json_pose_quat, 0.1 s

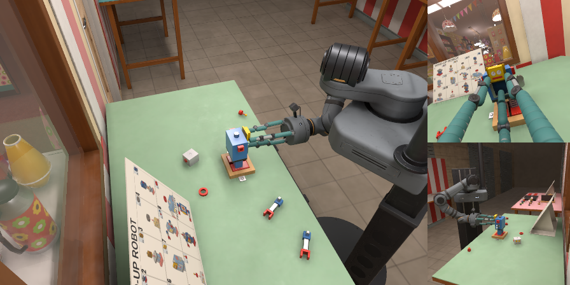R 382 221 126, 50 86 4, 78 -47 42, 40. Base. Camera -81 849 881, 51 -49 -71, -72 -70 -3
{"arm": {"position": [0.382, 0.221, 0.126], "rotation": [0.218, -0.512, -0.467, -0.687], "gripper": 0.040}, "base": [0.000, 0.000, 0.000]}

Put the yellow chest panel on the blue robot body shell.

{"arm": {"position": [0.385, 0.221, 0.123], "rotation": [0.209, -0.509, -0.476, -0.686], "gripper": 0.030}}
